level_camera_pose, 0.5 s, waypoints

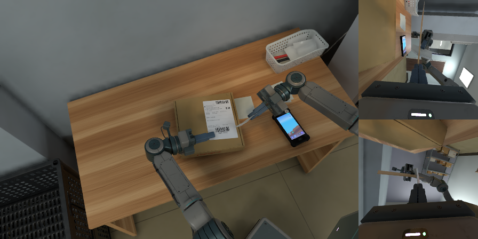R 181 981 501, -81 10 -58, 58 32 -75, 0. L 26 980 427, 95 12 28, 12 -99 1, 0. Camera 1904, -8 89 45, 100 9 0
R545745375419510442558532425000 L507745357595512528512401501000

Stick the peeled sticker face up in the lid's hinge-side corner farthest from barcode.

R546745376420509441559526423000 L506745356595512528512401501000
